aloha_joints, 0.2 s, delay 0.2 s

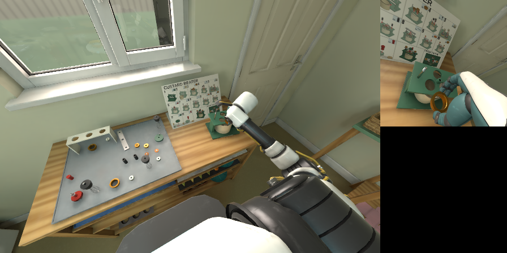R joints 1 51 116 24 -85 52, 433 -459 1031, 0 0 -100, 83 -56 0, 40, tips 15 19 124, 23 74 126, 6 73 125, -10 42 56, -22 42 51. Torso joints 441. Base. Head -25 48. Camera 63 -40 1542, 61 -28 -74, -42 -91 0
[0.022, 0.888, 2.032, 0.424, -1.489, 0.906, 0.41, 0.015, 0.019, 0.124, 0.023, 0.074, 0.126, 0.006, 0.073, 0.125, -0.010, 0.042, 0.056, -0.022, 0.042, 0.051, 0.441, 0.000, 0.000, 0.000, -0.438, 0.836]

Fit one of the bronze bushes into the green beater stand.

[0.066, 0.855, 1.982, 0.403, -1.499, 0.879, 0.26, 0.016, 0.033, 0.121, 0.022, 0.065, 0.124, 0.006, 0.066, 0.123, -0.010, 0.042, 0.056, -0.021, 0.041, 0.052, 0.441, 0.000, 0.000, 0.000, -0.438, 0.836]
